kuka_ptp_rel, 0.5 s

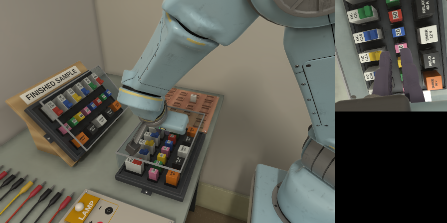R joints -52 35 -54 126 -14 38 85, 449 -25 971, 1 -49 -87, -100 -2 0, 11. Torso joints 532. Base. Camera 265 403 1351, 30 -77 -57, -93 -37 1

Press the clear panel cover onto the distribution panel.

PTP_REL {A1 1.15, A2 1.45, A3 1.31, A4 0.58, A5 1.55, A6 -2.33, A7 0.54}
GRIP(6.8)
